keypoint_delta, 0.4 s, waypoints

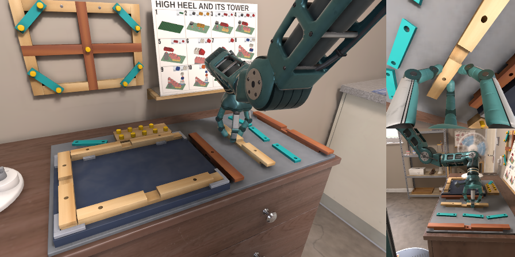R 139 355 689, 0 100 0, -91 0 -42, 33, tips 0 -27 154, 21 12 152, -21 12 153. Base. Camera 386, 1 44 90, 100 -3 0

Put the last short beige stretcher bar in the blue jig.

R479455489483502491509500503t500522490i489494495m513493494 B500500500
